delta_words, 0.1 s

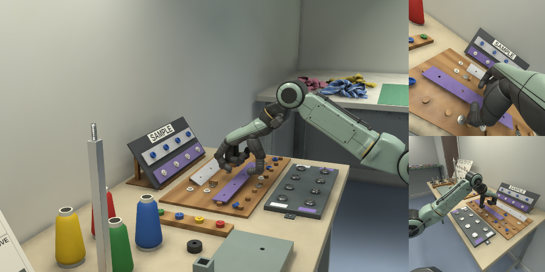R 93 437 1116, -4 100 -5, -91 -2 41, 25, tips 22 26 128, 22 87 130, 8 53 90, -13 48 80. Camera 1272, 0 28 96, 100 1 0

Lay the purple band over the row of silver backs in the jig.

R down 11 away 2 open 1t500500500i500500500m500500499r500500500
